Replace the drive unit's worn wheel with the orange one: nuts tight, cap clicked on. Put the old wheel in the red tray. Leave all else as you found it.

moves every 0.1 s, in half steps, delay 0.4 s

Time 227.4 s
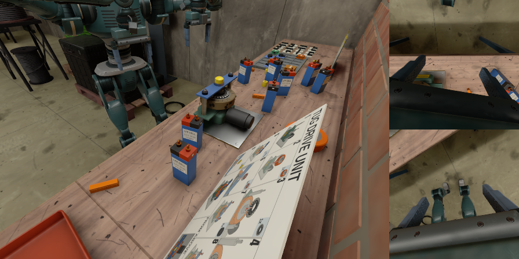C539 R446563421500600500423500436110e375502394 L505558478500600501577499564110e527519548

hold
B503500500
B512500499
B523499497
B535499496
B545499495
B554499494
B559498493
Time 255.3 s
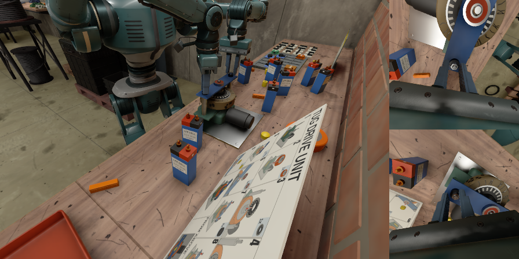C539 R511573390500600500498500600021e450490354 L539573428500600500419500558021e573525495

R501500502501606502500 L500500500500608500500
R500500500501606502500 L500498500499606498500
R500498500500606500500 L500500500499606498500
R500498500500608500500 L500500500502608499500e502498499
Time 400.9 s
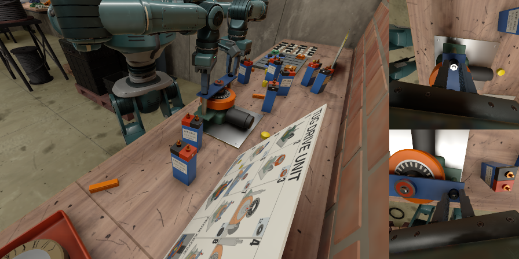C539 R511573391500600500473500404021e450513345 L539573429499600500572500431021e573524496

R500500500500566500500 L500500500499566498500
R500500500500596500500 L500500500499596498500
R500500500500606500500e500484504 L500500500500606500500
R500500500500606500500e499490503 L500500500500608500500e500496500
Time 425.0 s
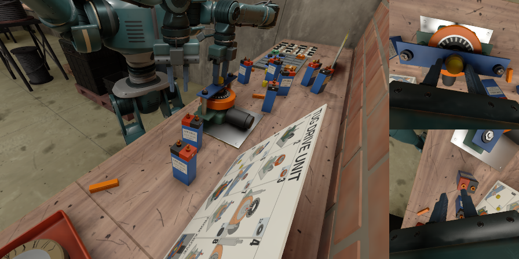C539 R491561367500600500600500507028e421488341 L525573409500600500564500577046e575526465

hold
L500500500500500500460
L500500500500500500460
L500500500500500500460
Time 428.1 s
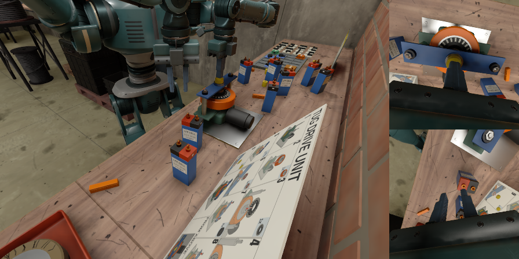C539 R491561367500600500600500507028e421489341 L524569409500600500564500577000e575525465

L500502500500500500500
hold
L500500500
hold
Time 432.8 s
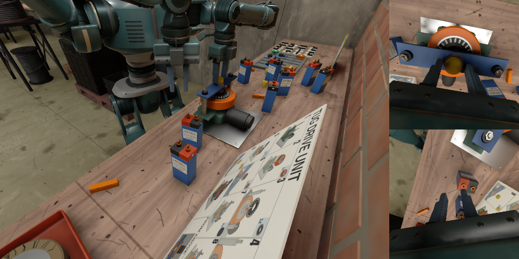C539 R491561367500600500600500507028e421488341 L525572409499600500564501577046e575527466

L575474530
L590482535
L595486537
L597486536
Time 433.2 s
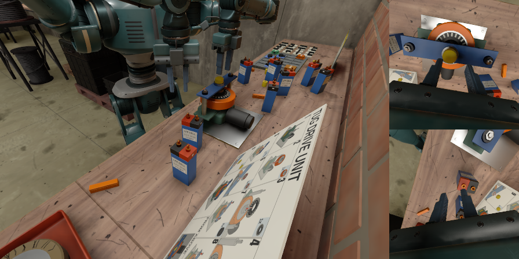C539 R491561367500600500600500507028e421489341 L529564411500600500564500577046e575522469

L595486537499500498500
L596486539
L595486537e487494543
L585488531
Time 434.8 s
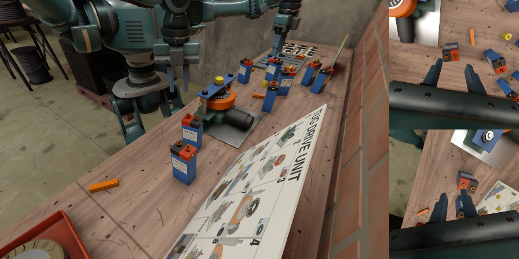C539 R491561367500600500600500507028e421488341 L581554431500600500564500577046e571522502

hold
hold
hold
hold
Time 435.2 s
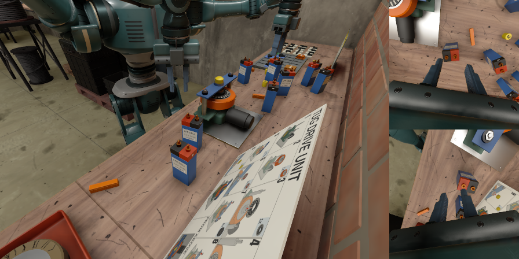C539 R491561367500600500600500507028e421488341 L581554431500600500564500577046e571522502

done
